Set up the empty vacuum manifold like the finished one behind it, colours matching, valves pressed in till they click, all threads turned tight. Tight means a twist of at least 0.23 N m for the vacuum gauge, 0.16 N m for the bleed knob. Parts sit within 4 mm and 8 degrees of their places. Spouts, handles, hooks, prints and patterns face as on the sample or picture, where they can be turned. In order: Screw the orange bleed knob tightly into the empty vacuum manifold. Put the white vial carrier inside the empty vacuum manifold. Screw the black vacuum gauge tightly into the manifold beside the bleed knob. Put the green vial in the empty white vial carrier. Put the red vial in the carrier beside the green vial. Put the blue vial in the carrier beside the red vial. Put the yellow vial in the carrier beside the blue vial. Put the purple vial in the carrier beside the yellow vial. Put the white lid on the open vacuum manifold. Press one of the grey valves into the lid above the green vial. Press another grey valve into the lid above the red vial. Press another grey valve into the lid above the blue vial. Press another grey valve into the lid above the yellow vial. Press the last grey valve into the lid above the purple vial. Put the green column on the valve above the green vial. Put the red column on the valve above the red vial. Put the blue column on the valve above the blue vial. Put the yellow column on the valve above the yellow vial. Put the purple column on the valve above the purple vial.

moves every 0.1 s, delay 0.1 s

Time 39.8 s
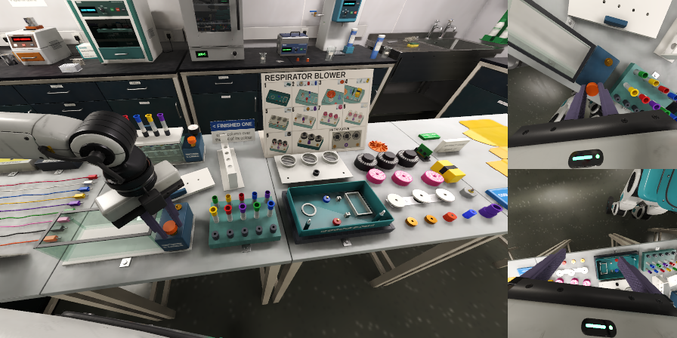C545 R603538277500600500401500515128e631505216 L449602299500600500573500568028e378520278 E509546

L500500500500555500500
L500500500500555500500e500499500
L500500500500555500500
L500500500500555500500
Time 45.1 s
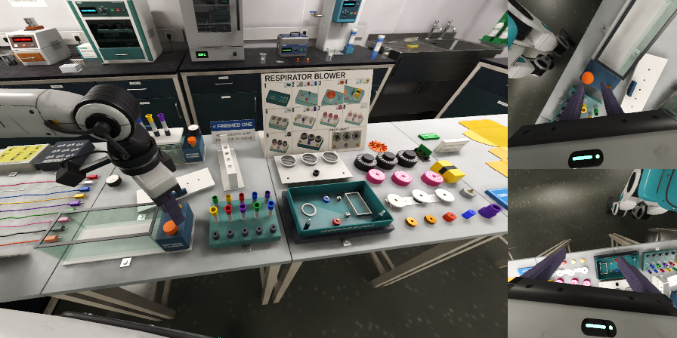C545 R603538277500600500401500515128e631505216 L452595308500600500422500563047e382518282 E509546

L521502562500477500500e537494531
L520504563501477500500e537498528
L520506563501477500500e541502527
L520507562501477500500e545505526
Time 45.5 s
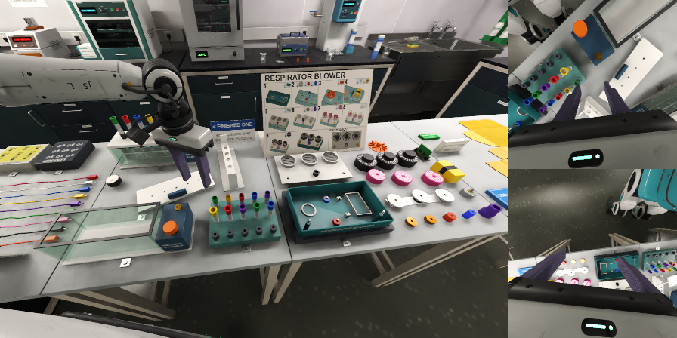C545 R603538277500600500401500515128e631505216 L460595335500600499405500532056e397516296 E509546

L520507561501477500500
L519508559502478500500
L516509551502481500500
L513509543502484500500
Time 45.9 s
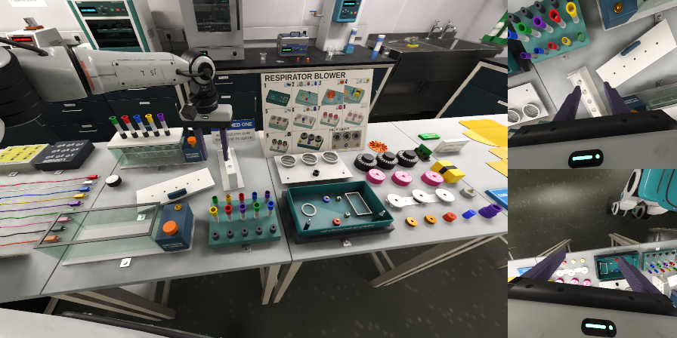C545 R603538277500600500401500515128e631505216 L469597361500600499400500498056e419520307 E509546

L510509537502487500500
L507511525501491500500
L504514514501494501500
L501511507
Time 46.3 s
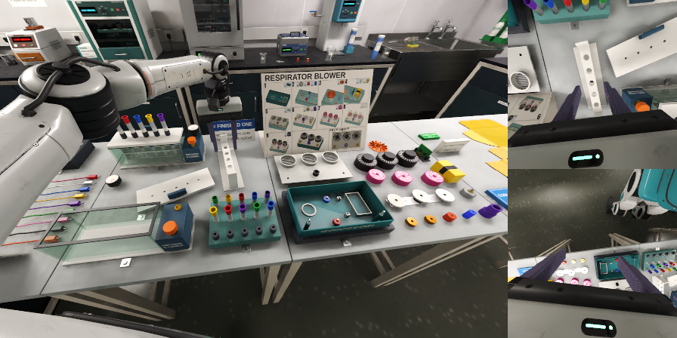C545 R603538277500600500401500515128e631505216 L474601376501600499402500479056e438528311 E509546

hold
L499500501501500500500
hold
hold
